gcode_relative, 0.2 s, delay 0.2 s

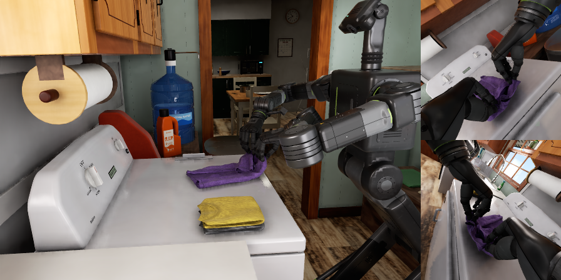R 366 -156 971, 10 24 -97, 59 77 25, 0, tips 15 43 125, 22 53 126, 2 50 125, -12 47 122, -27 49 109. L 340 -65 972, 24 -17 -96, -92 27 -28, 0, tips 15 -40 125, 22 -53 126, 4 -56 124, -12 -48 120, -28 -50 109. Base. Camera 593 1048 1353, -4 -96 -26, -100 5 -2

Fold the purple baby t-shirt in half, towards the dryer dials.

T1 G91 G1 X6.9 Y3.3 Z12.3 A0.2 B1.2 C-0.5 S0.0
T2 G91 G1 X7.0 Y5.0 Z11.9 A-0.3 B1.2 C-1.2 S0.0
